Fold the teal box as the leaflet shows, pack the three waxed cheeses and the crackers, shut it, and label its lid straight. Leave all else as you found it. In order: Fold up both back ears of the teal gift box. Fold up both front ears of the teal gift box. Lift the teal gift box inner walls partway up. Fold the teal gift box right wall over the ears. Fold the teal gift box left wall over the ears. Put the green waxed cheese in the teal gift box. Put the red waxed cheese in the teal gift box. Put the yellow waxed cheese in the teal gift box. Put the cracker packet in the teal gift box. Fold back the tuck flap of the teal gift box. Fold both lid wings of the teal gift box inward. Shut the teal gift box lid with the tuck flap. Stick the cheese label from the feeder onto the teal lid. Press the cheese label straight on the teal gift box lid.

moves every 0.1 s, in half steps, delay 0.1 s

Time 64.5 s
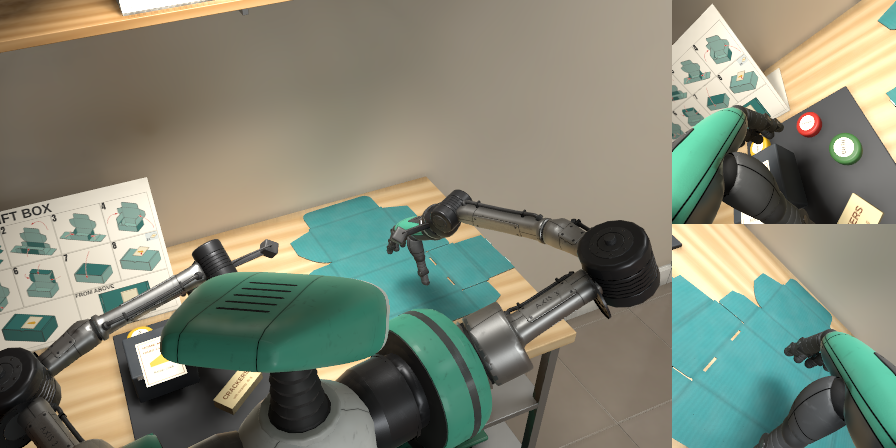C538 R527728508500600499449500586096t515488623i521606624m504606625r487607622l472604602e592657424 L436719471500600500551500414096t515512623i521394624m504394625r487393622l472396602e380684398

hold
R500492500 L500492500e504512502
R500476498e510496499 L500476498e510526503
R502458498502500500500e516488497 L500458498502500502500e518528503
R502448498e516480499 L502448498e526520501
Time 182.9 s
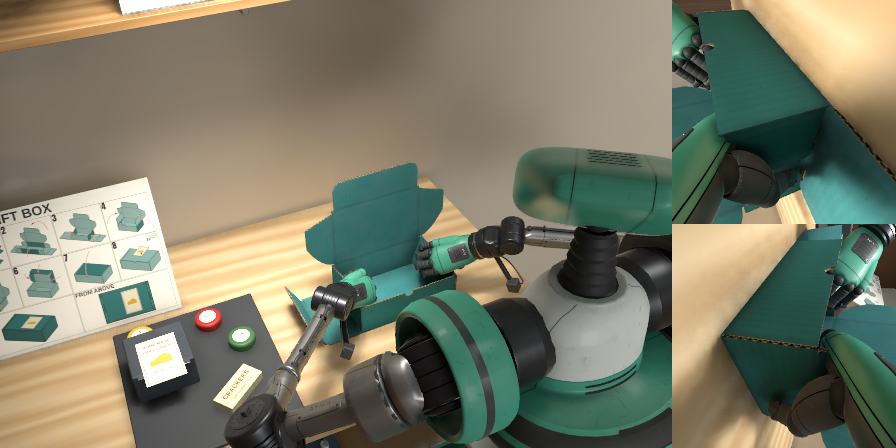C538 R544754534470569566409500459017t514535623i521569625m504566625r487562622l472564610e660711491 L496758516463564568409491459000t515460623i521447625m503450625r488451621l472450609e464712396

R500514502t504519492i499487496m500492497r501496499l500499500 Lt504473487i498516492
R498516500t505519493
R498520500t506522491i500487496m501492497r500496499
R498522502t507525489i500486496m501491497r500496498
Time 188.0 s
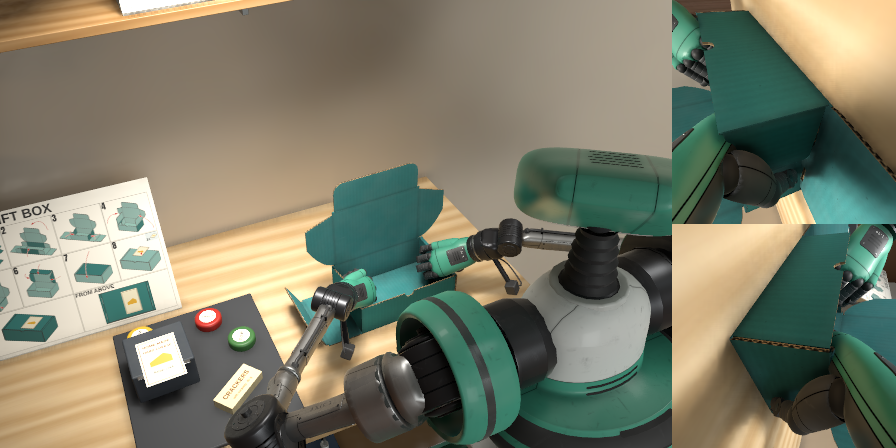C538 R544756534473571565408501461006t513536624i521557623m504557623r488557621l472559609e659712491 L496758516463564568409491459000t515460623i522447625m503450624r488452621l472450609e465712396

R500534502t503512496i500501500
R500536502m499500500
Rt504512497
Rt504512497
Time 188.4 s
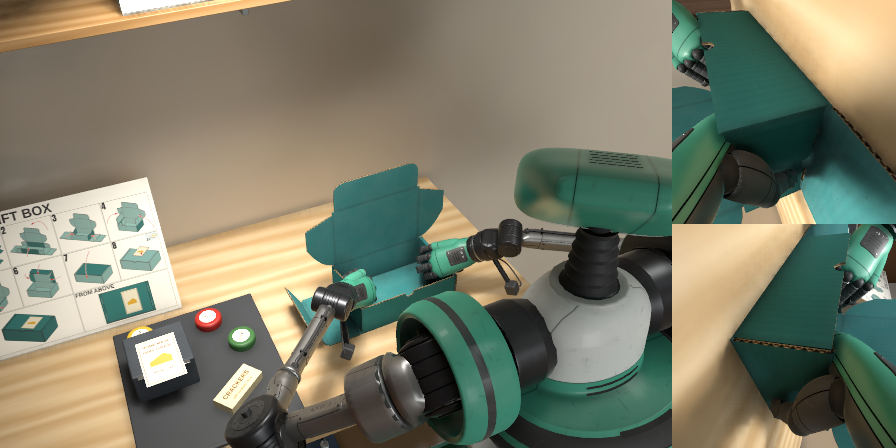C538 R544757534473571565408501461007t512535624i521558623m505557624r488557621l472559609e658712491 L496758516463564568409491459000t515460623i522447625m503450624r488452621l472450609e465712396

Rt504512497r500501500
Ri500501500
Li498513494m502507496
Rm500501500
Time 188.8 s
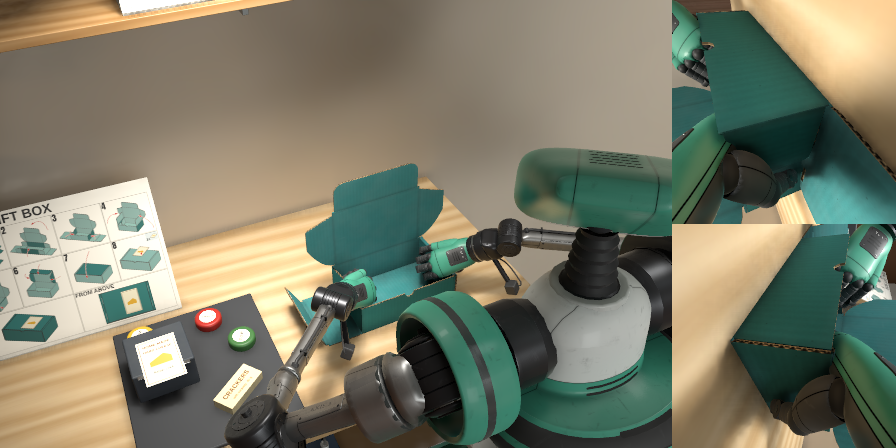C538 R544757534473572564408500460008t512534624i521558623m504557624r488557621l472559609e658712491 L496758516463564568409491459000t515460623i522447625m503450624r488452621l472450609e465712396

hold
Li497513495m500509495
R502534504
hold
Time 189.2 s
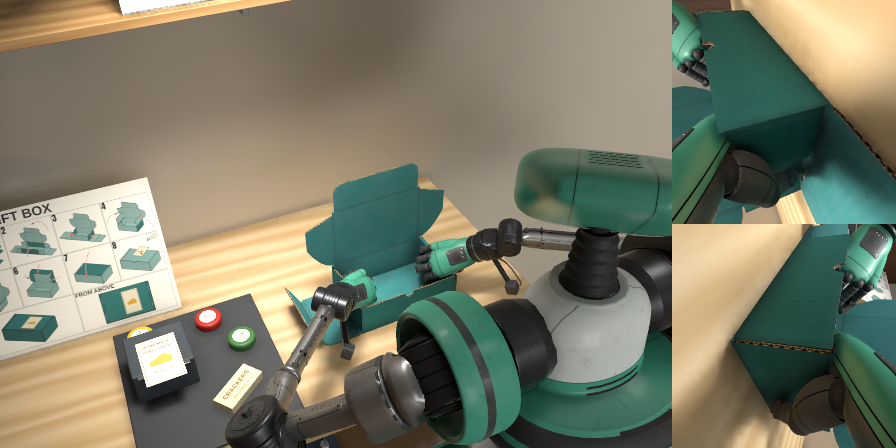C538 R544757534473572564408500460009t512534624i521559623m504558624r488558621l472559609e658712491 L496758516463564568409491459000t515460623i522447625m504449624r488452621l472450609e465712396

Lt502475489i499516493m502507496r500502499
hold
Rt504512497 Li498514494m501508496
Lt501474488i496510495m500509495
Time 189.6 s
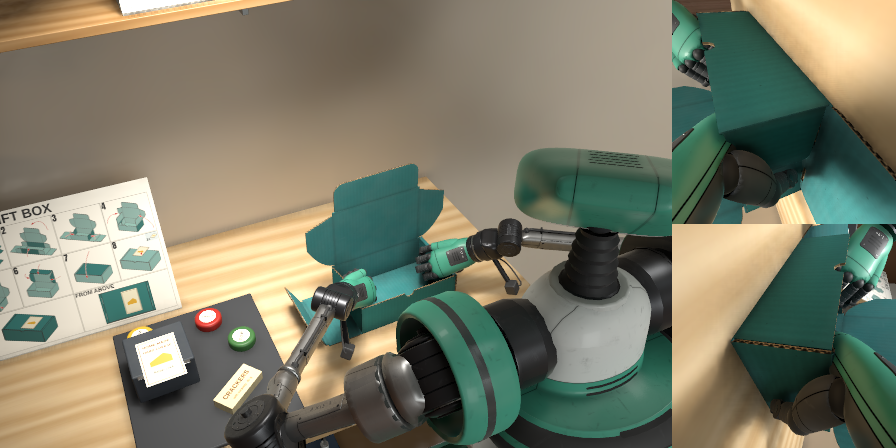C538 R544757534473572564408500460009t512535624i521559623m504558624r488558621l472559609e658712491 L496758516463564568409492459000t516461624i524447625m504450624r488452621l472450609e465712396

hold
Li498514493m502507496
Li498516493
hold
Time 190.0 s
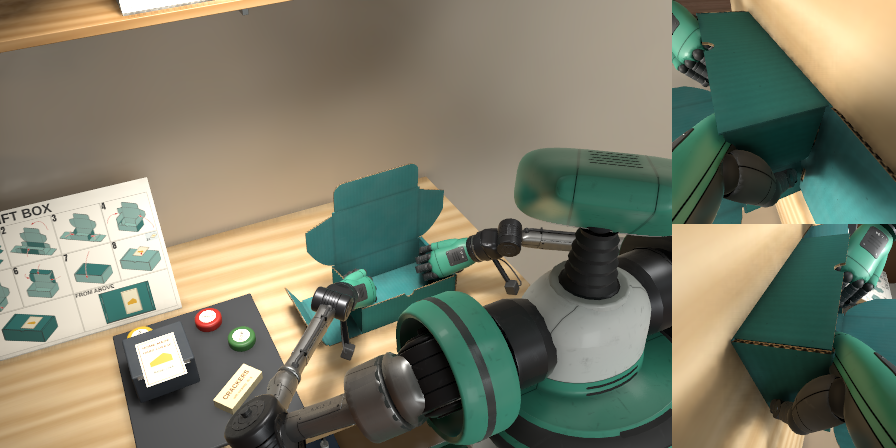C538 R544757534473572564408500460009t512535624i521559623m504558624r488558621l472559609e658712491 L496758516463564567409491459000t515460623i522446625m503449624r487452621l472450609e465712396

Lt502476489m500510495
Li501519491m500510494
hold
Li501518492m502507496
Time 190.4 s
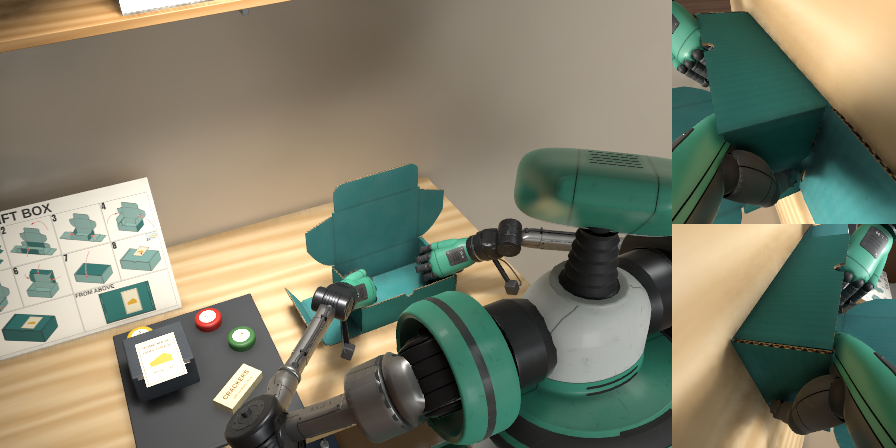C538 R544757534473572564408500460009t512535624i521559623m504558624r488558621l472559609e658712491 L496758516463564567409491459000t514460623i519447625m503449624r487452621l472450609e465712396

Li499515493m501508496
hold
Li500517492m501509495
Lt501476489m501508496
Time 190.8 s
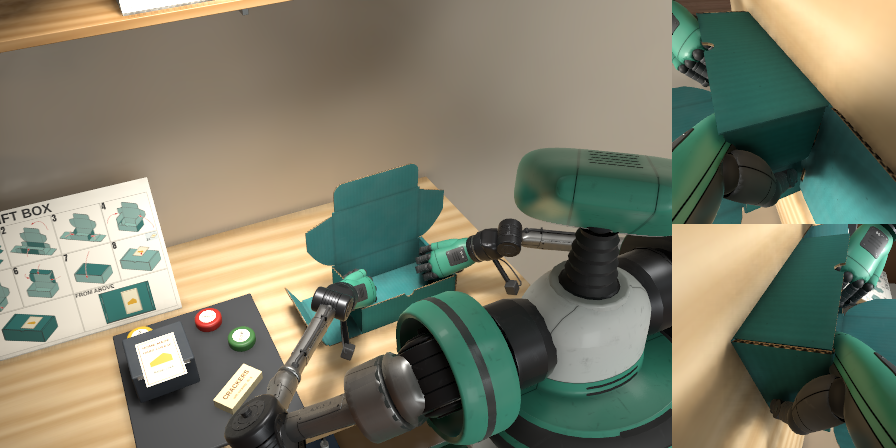C538 R544757534473572564408500460009t512535624i521559623m504558624r488558621l472559609e658712491 L496758516463564567409491459000t515460623i519447625m503449624r487452621l472450609e465712396

Li499516493m501508495
Lt501475488i497512495m500509495
hold
Lt501475489i499516493m501507496
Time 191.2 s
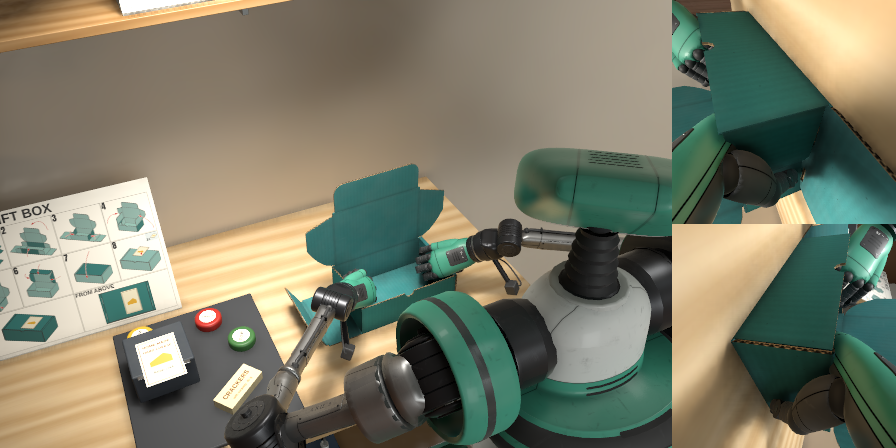C538 R544757534473572564408500460009t512535624i521559623m504558624r488558621l472559609e658712491 L496758516463564568409491459000t515460623i520447625m503450624r487452621l472450609e465712396

Lt501476489m502505497
Li500518492m502506497
Li502520490m502507496
Li500518492m502508496
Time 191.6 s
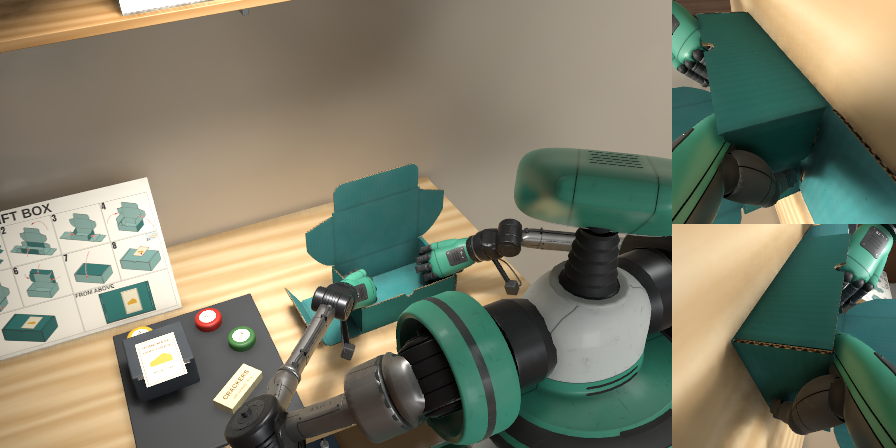C538 R544757534473572564408501460009t512535624i521559623m504558624r488558621l472559609e658712491 L496758516463564567409491459000t514460623i519447625m503449624r487451621l472450609e465712396

Li497511495
Rt504512496 Lm500508495
hold
Li498514494
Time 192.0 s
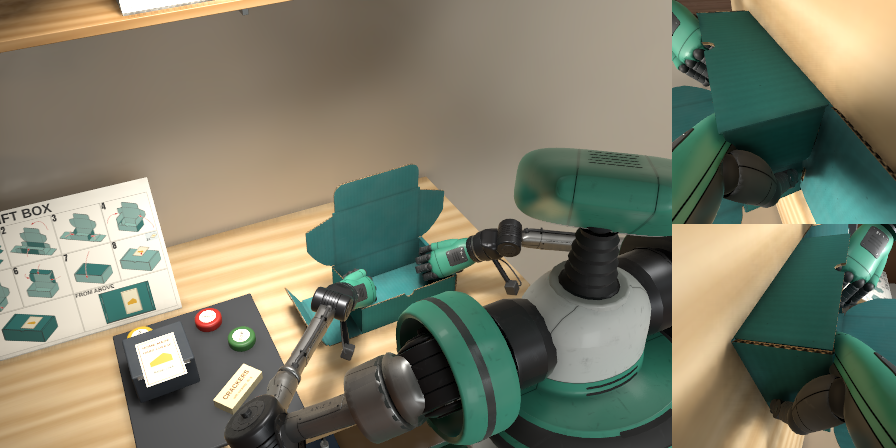C538 R544757534473572564408500460009t512535624i521559623m504558624r488558621l472559609e658712491 L496758516463564568409492459000t515460624i522447625m504450624r487452621l472450609e465712396

Lt500476489i498515493m502506497
hold
Li499516492
Li501518492m501508496
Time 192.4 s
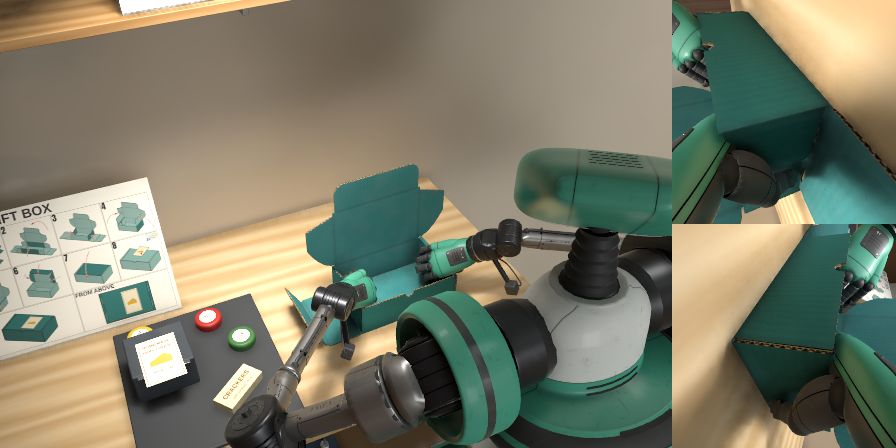C538 R544757534473572564408501460009t512535624i521559623m504558624r488558621l472559609e658712491 L496758516463564567409491459000t514460623i519447625m504449624r487452621l472450609e465712396

Li502520490m501509495
hold
Li501518492
Li499514494
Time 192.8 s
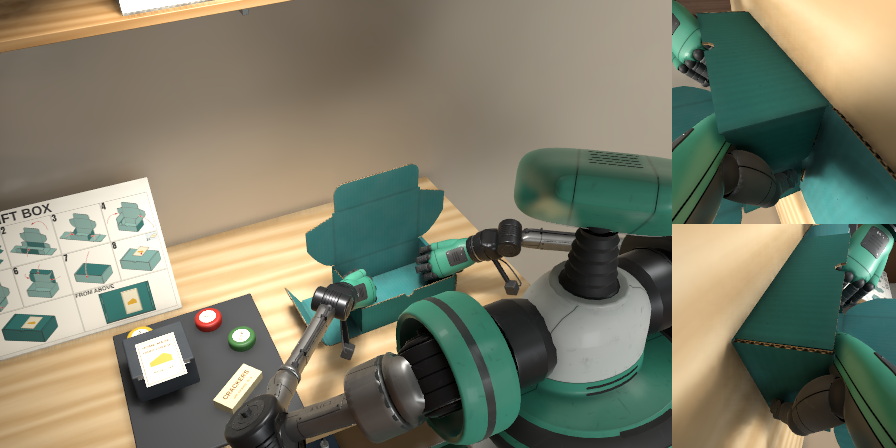C538 R544757534473572564408501460009t512535624i521559623m504558624r488558621l472559609e658712491 L496758516463564567409491459000t515461624i521448625m504450624r487452621l472450609e465712396

hold
hold
Li497511495
hold
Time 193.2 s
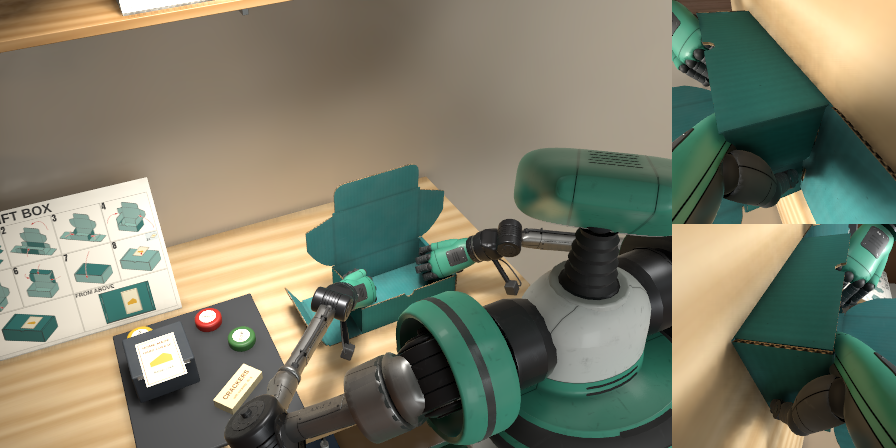C538 R544757534473572564408501460009t512535624i521559623m504558624r488558621l472559609e658712491 L496758516463564568409492459000t516461624i524448625m505450624r487452621l472450609e465712396

hold
Lt499475489i498514494
hold
hold
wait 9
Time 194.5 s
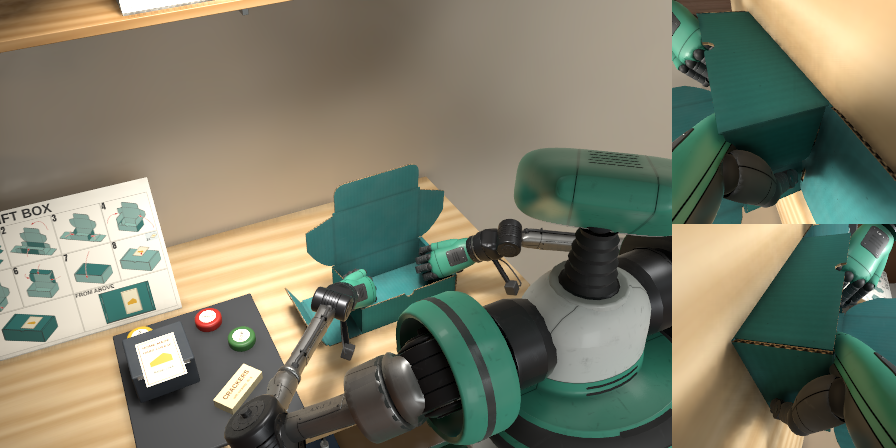C538 R544757534473572564408501460009t512535624i521559623m504558624r488558621l472559609e658712491 L496758516463564568409491459000t515461624i522447625m505450624r487452621l472450609e465712396

hold
hold
hold
hold
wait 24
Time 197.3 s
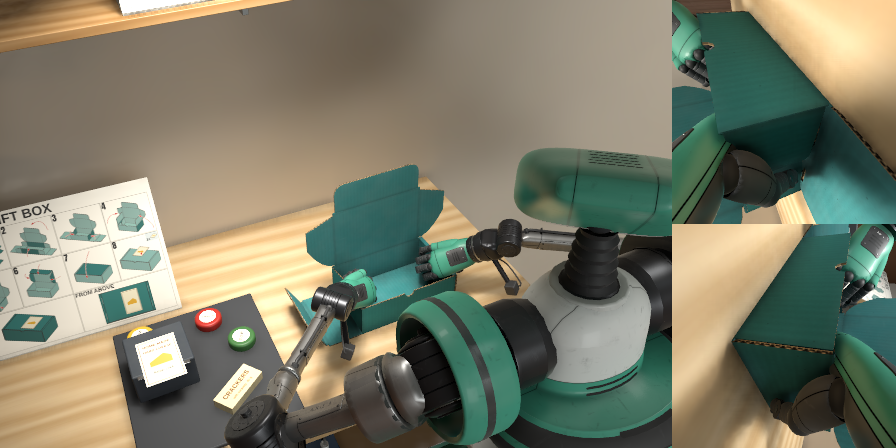C538 R544757534473572564408501460009t512535624i521559623m504558624r488558621l472559609e658712491 L496758516463564568409491459000t515461624i522447625m505450624r487452621l472450609e465712396

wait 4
R502520502 L500508504
R506510500t505518494i500497499m500498500 L504506506t499477490i498513494m500507496r501502499
R514506505t505525490i500493498m501496499r500499500 L513504511t499479491i498512495
R514506505t505524490 L514504509m500506497
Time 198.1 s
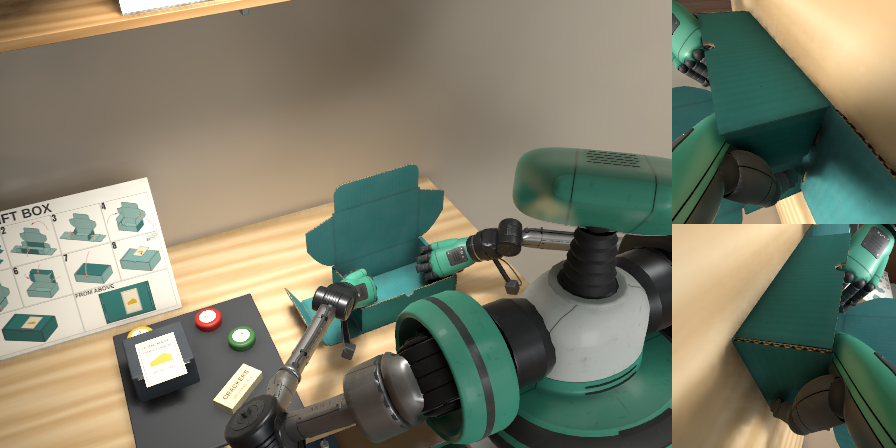C538 R544757534473572564408501461006t513537624i521557623m504558624r488558621l472559609e659712491 L496758516463564567409492459000t515461624i522447625m504450624r488452620l472450609e465712396

Rt504524490i500494498m500496498 Lt499480491m500505497r500501499
Rr500498499
hold
R500500502500500500500i499494498 L500500502
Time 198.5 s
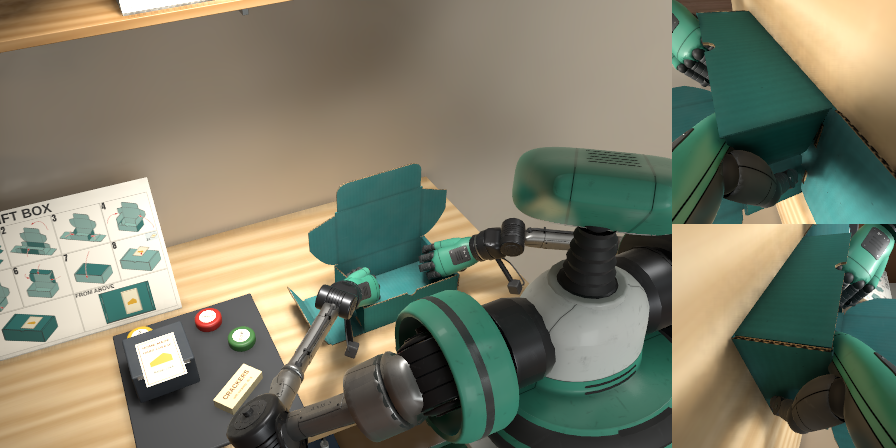C538 R546757535473571565408501461005t514537624i521557623m504557624r488557621l472559609e660711491 L498758517463564568409492459000t515461623i522447626m503450624r488452620l472450609e465713397

Lt498481492m501504498
hold
Rm501495498
Rt503522490
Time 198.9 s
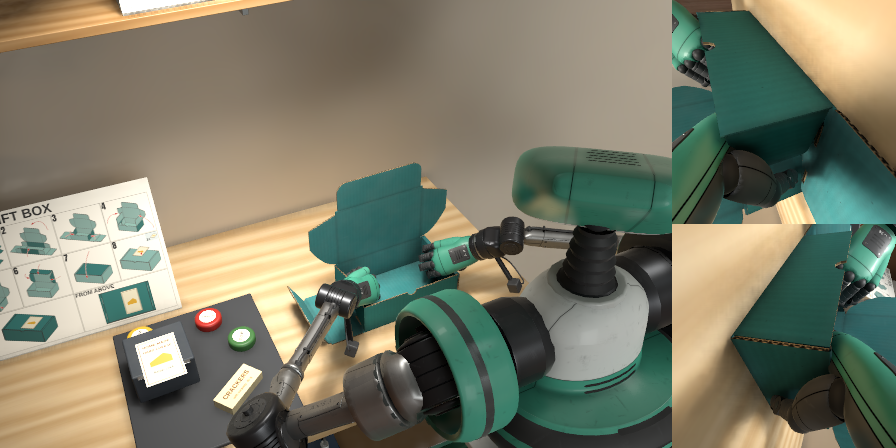C538 R546757535475572565408502462005t514538624i521557623m504558624r487558621l472559609e660711491 L498758517463564567409491459000t515461623i522447626m504450624r488452620l472450609e465713397

R504502498502496504500t502515494i500497499m500497499r500499500 L506502500m501505497r499500500
R514506501504494508500 L514504503
R528506508506494508500t502517494i500496499 L528504508
R545506517t502520492i500495498m500497499r501498499 L541504516t496482492m500506497r501501500
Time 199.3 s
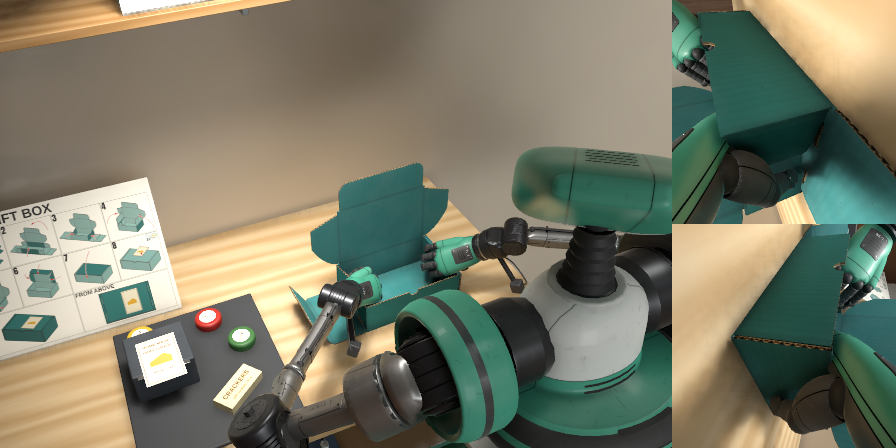C538 R547756536472570565408500460005t514537624i521557623m504557624r487558621l472559609e661710491 L499758517463564568409492459000t515461623i522447626m504450624r487452620l472450609e466713398

R545506519t501523491i500495498m500496499 L543504518
R529506514t501524490i500494498 L525504513r501502500
Lm501504498
Ri499494498m501496498
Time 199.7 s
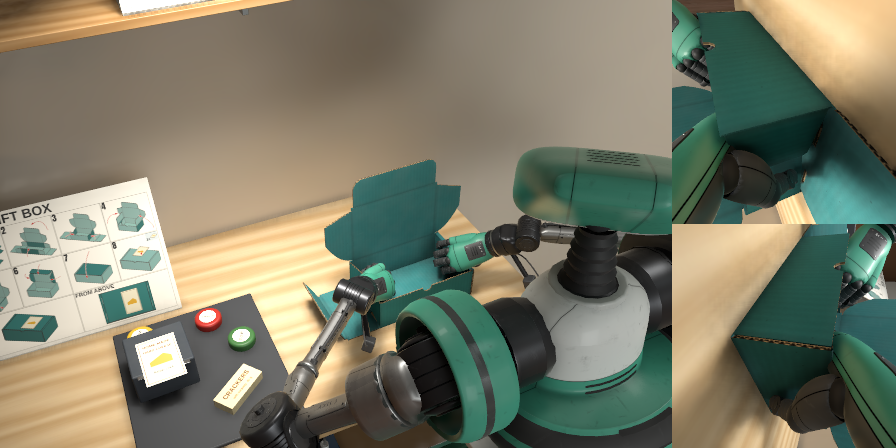C538 R554756538472570565408500460005t515537624i521557623m504557624r488557621l472559609e667706490 L506758520463564567409491459000t515461623i522447626m503450624r488452621l472450609e469717401

hold
Lm500506497
Rt500523490r500499500
R500508500 Lt498490496i499507497m500503498
R500510500 L498502498498500498500t500499500i500501500m501500500r500501500
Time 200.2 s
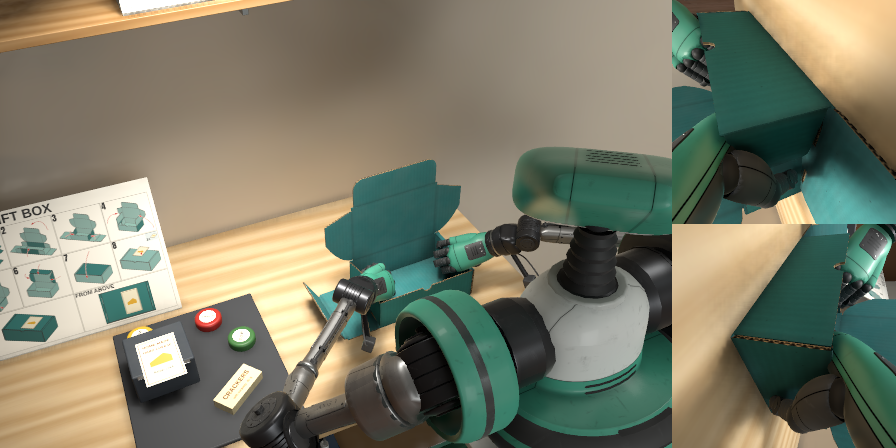C538 R554756538472570565408500460005t514537624i520556623m505557624r488558621l472559609e667706490 L506758520464564567409492459000t515461623i522447626m503450624r488452621l472450609e469717402

R500514500r500498499 L496502494496500496500t500501500i500499500m501499500r500499500l500499500
R500516500 L496502494496498494500t500501500i500498500m500498500r500498500l500498500
R502518500 L496498494496498494500t500501500i500498500m500497500r500497500l500497500
R502520500 L498492492494498492500t500502500i500497500m500497500r500497500l500497500
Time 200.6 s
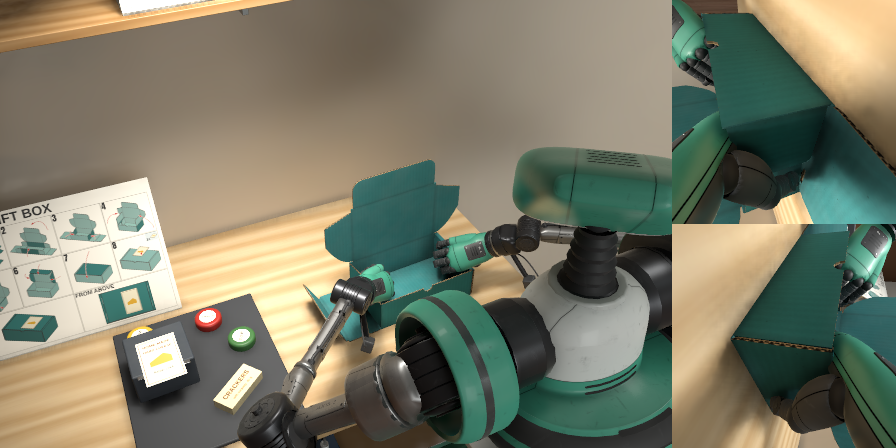C538 R554757538471570565408500460005t514537624i520556623m505557624r488558621l472559609e667706490 L506758518465567566409494458002t515463624i522445626m504448624r488451621l472449609e469717401

L499472490493500490500t500508500i500491500m500490501r500490500l500489500
R504522500t504523490r500499500 L499444484487500485500t500510500i500490500m500488501r500484501l500485500
L493420480479500483500t500507501i499492500r500488500
L487412477471500480500t500502500r500493500l500493500
